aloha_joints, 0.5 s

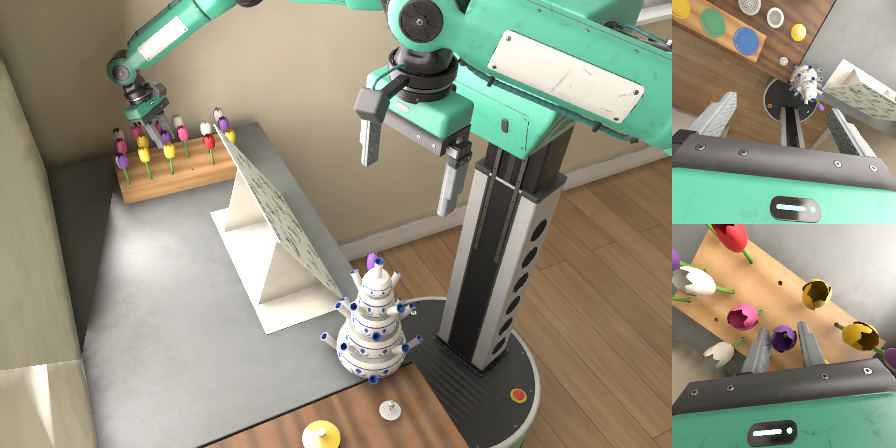R joints 60 73 -101 48 124 -74 -152, 408 -737 921, -17 33 -93, 90 43 -1, 33. L joints 116 40 -89 100 -67 103 -117, 541 178 1419, 1 -1 -100, 0 -100 1, 110. Torso joints 833. Base. Camera 980 517 1862, -50 -52 -69, -73 68 2
[2.030, 0.698, -1.555, 1.745, -1.167, 1.798, -2.044, 1.00, 1.051, 1.275, -1.769, 0.837, 2.169, -1.291, -2.651, 0.30, 0.833, 0.000, 0.000, 0.000]

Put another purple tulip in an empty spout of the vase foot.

[2.030, 0.698, -1.555, 1.745, -1.167, 1.798, -2.043, 1.00, 1.030, 1.274, -1.765, 0.851, 2.176, -1.264, -2.648, 0.24, 0.833, 0.000, 0.000, 0.000]
